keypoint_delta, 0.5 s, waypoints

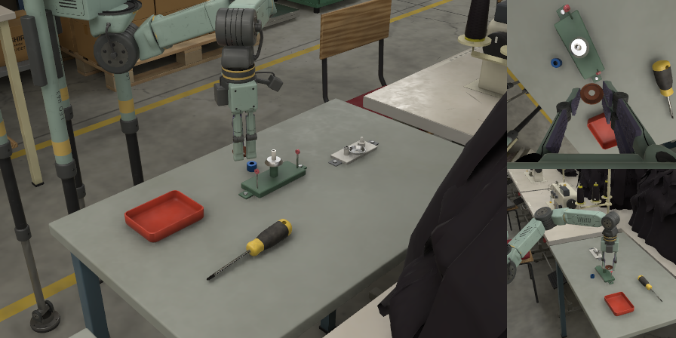R -37 613 1151, 1 100 0, 26 0 -97, 37. Base. Camera 725, -1 50 86, 100 2 0

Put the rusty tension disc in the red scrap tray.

R396525434536500490459500509 B500500500
